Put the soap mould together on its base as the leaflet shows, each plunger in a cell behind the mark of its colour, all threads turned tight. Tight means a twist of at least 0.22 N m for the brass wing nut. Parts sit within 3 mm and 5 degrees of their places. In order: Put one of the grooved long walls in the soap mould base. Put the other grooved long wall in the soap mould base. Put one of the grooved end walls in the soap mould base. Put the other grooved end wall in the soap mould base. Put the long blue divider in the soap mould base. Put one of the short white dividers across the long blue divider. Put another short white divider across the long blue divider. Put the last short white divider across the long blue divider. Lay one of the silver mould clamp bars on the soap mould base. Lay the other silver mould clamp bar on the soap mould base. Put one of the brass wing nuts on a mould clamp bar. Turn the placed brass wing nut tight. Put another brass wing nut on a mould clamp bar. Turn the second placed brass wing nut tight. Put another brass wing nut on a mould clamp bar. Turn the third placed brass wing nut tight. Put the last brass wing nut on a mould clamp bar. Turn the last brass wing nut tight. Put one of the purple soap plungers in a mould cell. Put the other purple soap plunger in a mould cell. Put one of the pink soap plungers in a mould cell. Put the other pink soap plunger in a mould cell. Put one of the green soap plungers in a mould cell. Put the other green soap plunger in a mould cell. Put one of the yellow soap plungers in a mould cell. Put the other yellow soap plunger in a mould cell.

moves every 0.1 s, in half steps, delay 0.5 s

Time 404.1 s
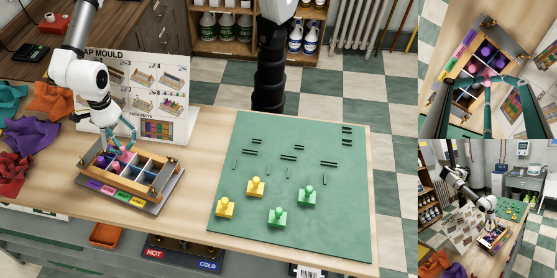C550 R417704417501600503529497596016t500486699i512507699m486508699e431591496

R504512502
R502510501
R502508501
R504496502t500513496i477490490m523491491
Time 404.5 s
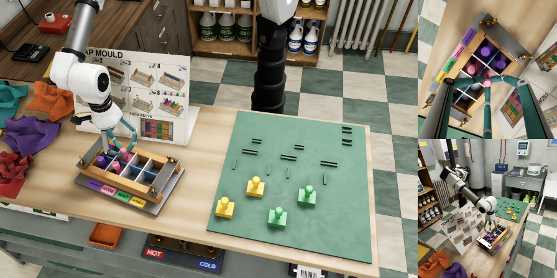C550 R417706417501600503529497596016t500486699i512507699m486508699e431592495

Rt500515495i475489489m525489490
hold
Rm525489489
Ri475488489
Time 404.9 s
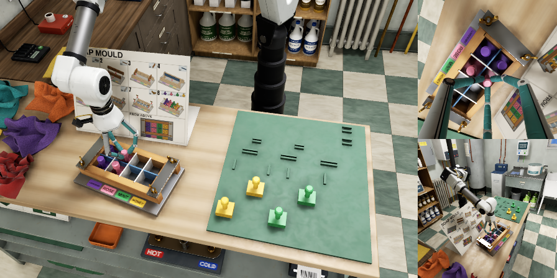C550 R417709417501600502529497596016t500486699i512507699m486508699e431593494

hold
Rt500513496i477490490m523490491
Rt500506498i489495496m511496496
Rt500499500i500500501m499500500
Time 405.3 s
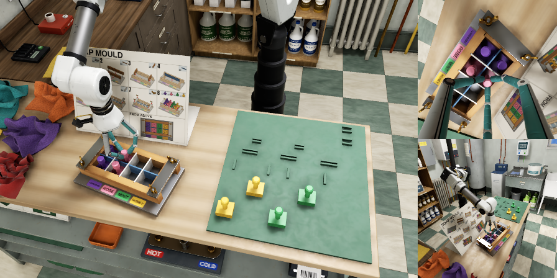C550 R417709417501600503529497596016t500486699i511507699m487509699e431593494

R502498501i501500500
Rt500499500i501501500m499501500
Rt500498500i501501499m499501500
Rt500496500i503502500m497502500
Rt500495500i505503500m496502500
Rt500496500m498501500
Rm499500500
hold
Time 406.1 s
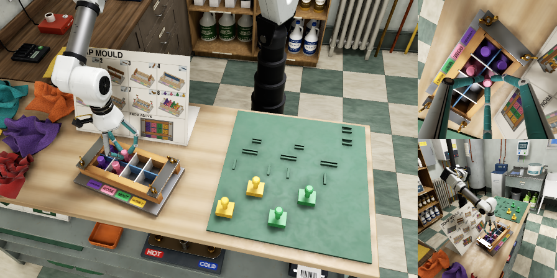C550 R417709417501600503529497596021t500484699i514508699m484510699e431593494

hold
hold
R504496502
R504494502
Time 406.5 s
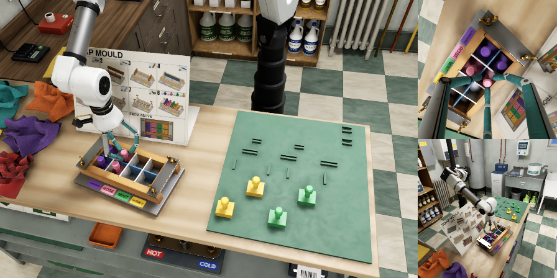C550 R417709417501600503529497596031t500478699i519511699m481511699e431593494

R504484502
R504472500
R515460496
R529452489
R556452476
R581458463
R609470449
R631484439e517500435
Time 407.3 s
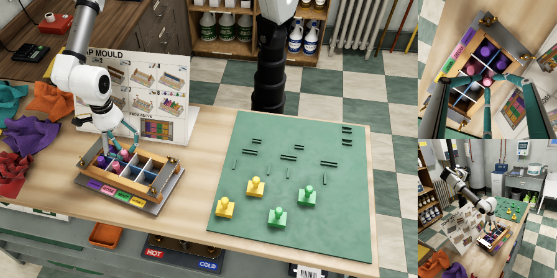C550 R417707417501600503529497596031t500478699i519511699m481511699e431592495

R645492432497498501500e520508424
R651496428e521516417
R656498428
R655498430
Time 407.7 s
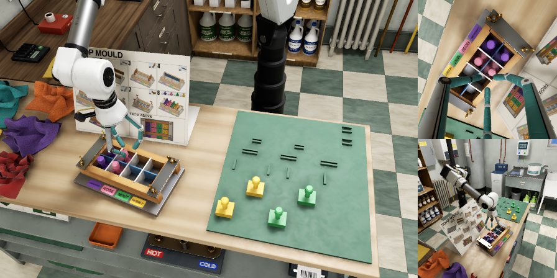C550 R423700414501600502529497596031t500478699i519512699m481511699e433588494

R655498430
R655498430
R655498430e537560400
R655498430e539576399
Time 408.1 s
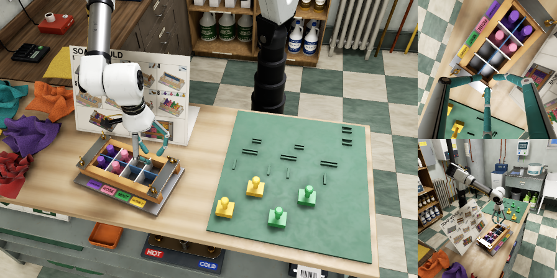C550 R447698402500600502528498596031t500478699i519511699m481511699e437587481

R655498430498502499500e544590399
R654498432e550606400
R654498432497500501500
R652498431497500501500
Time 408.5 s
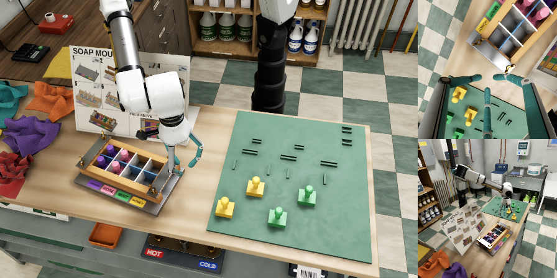C550 R469698391500600502528498596031t500478699i519512699m481511699e441590469

R647500433
R641502437
R623504447
R602508457
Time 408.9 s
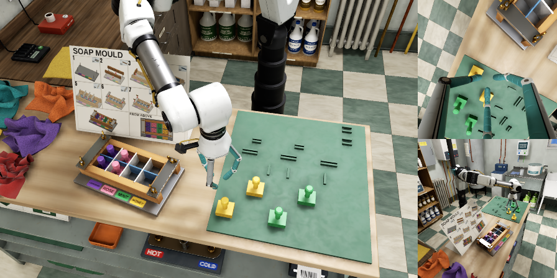C550 R493698380500600501528498596031t500478699i519512699m481511699e448603453

R572510470497500501500
R545510482
R522506494
R509502500
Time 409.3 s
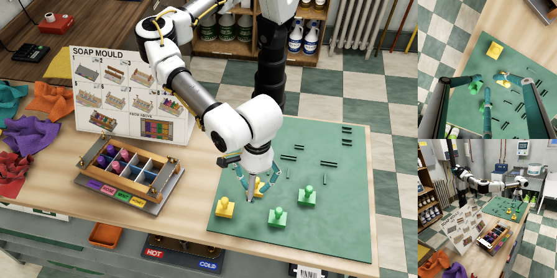C550 R516699368500600501528499596031t500478699i519512699m481511699e460625438

hold
R501498503
hold
hold
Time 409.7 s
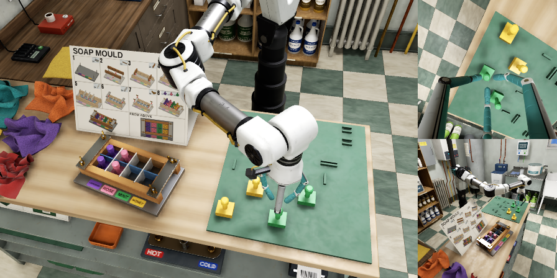C550 R530701362500600501528499596031t500478699i519512699m481511699e473636431

hold
hold
R498496506
R495496507
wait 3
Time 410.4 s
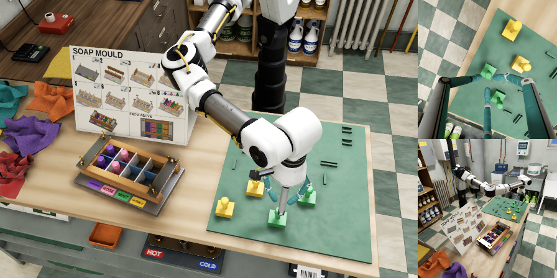C550 R531702361500600500528500596031t500478699i519512699m481511699e474637430

hold
R501502503
R500510504
R500522504
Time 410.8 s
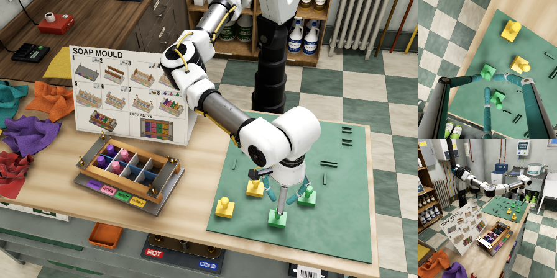C550 R530702362500600500528500596031t500478699i519512699m481511699e473637430

R498532504
R498536504
R498536504
R500530504
R500520504
R500512504
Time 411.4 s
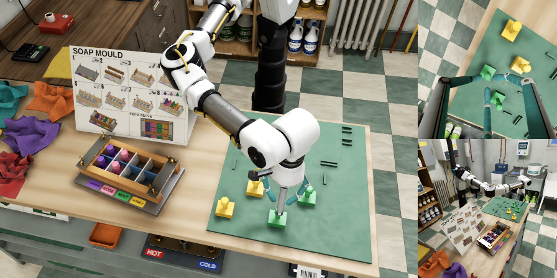C550 R530703362500600500528500596031t500478699i519512699m481511699e473637431

hold
hold
hold
hold
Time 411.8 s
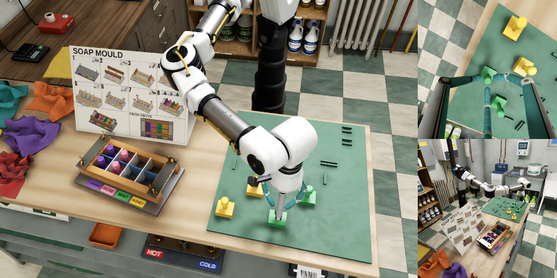C550 R530709362500600500528500596031t500478699i519512699m481511699e473638431

Rt500504500i496497500m504497500
Rt500509500i492495500m508495500
Rt500504499i494496498m507496498
Rt500500501i500499500m501500500
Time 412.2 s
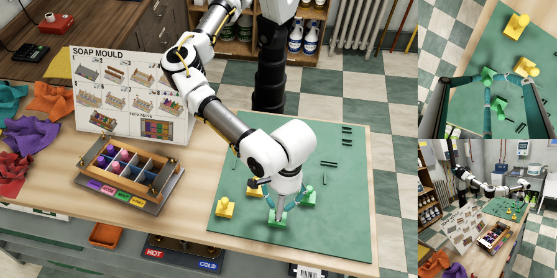C550 R530711362500600500528500596031t500478699i519512699m481511699e473639431

Rt500506498i493496497m507496497
Rt500515495i482490493m518490493
Rt500522492i473484488m527484488
hold
Rt500520493
